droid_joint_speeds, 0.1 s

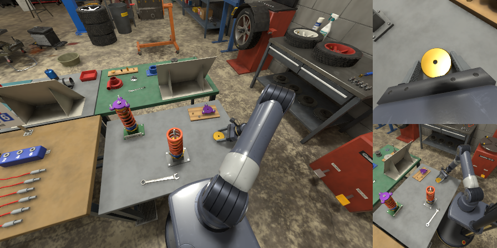R joints 50 72 78 52 63 31, 450 -221 21, 37 65 -67, 87 -50 0, 77. Torso joints 522. Base. Head -16 52. Camera 14 132 802, 60 -17 -79, -27 -96 0

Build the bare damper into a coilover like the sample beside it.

[-0.01, -0.23, 0.15, -0.03, 0.05, 0.08, 0.37, 0.001, 0.000, 0.000, 0.00, 0.00, 0.00]
